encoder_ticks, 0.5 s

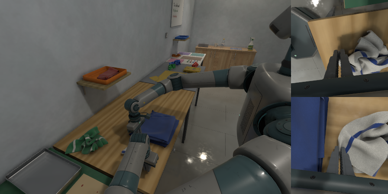R joints 74 13 -92 78 -95 85 -113, 601 -11 787, -17 0 -98, 3 100 -1, 5. L joints 67 45 -92 119 71 -67 -16, 488 136 786, 0 -27 -96, 100 -1 0, 7. Torso joints 708. Base. Camera 276 594 1479, 38 -79 -48, -90 -43 -1
2890,2194,997,2932,965,3014,763,5,2811,2561,1004,3397,2858,1287,1864,7,708,0,0,2048

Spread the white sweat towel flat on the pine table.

2948,2250,1045,3033,1017,3059,970,2,2896,2586,1051,3433,2973,1214,1832,6,708,0,0,2048
